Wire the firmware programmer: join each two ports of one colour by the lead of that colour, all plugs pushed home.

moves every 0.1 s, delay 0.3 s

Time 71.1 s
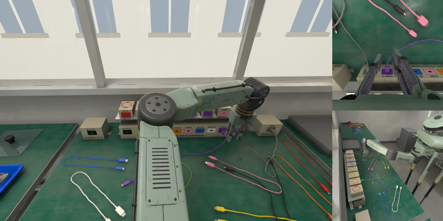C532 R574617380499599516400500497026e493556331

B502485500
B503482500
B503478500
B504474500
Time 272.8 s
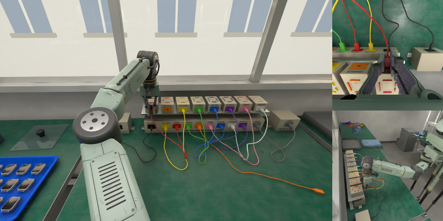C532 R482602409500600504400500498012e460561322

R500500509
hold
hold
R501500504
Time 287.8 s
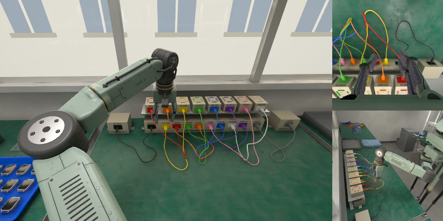C532 R493596380500599511400500498060e438556301

R441510484502500500500e474513459
R442515484503500500500e477517461
R445519484503500501500e481518464
R447523485502500501500e484518465
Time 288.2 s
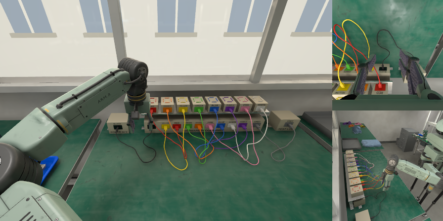C532 R472599373500599515400500498060e427560288

R451525487502500500500e487519468
R459524489e491517476
R468520491e494514482
R478514494e496510487
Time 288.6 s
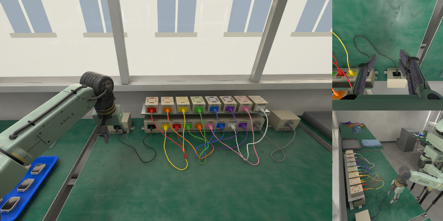C532 R447607366500598519400500498060e418568271

R487508496501500501500e498505493
R494504498
hold
hold
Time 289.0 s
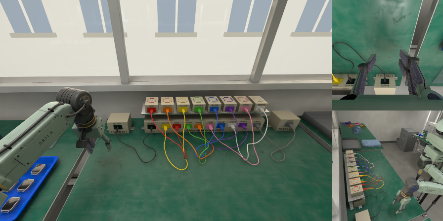C532 R432616362500598520400501498060e415575263

hold
hold
hold
hold
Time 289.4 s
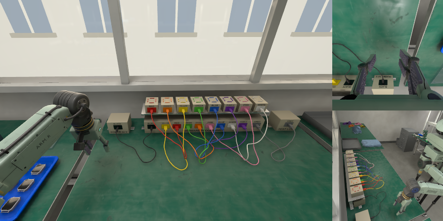C532 R431617361499598521400500498060e415575261

hold
hold
hold
hold
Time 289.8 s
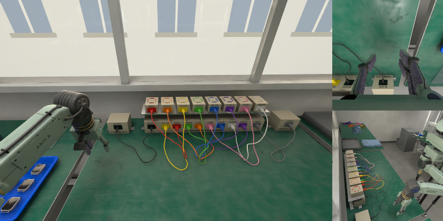C532 R431617361499598521400500498060e415575261

hold
hold
hold
hold
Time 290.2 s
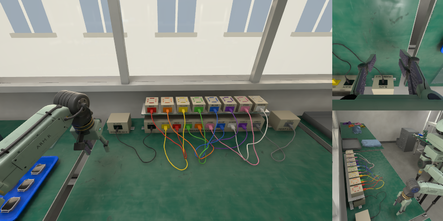C532 R431617361499598521400500498060e415575261

done
